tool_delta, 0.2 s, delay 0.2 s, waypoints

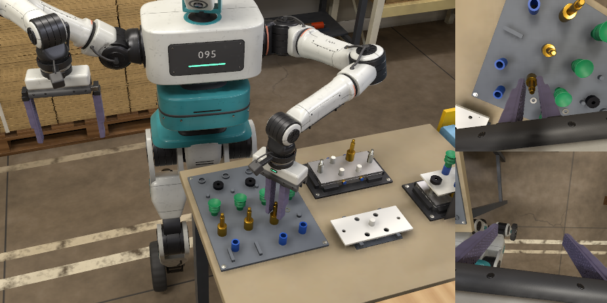R -353 736 950, 0 100 0, -99 0 -17, 128. L 132 948 914, 0 100 0, -79 0 62, 23. Base. Camera 991, 1 64 77, 100 -1 0

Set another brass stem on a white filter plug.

R500500500 L500501499499500500477 B500500500
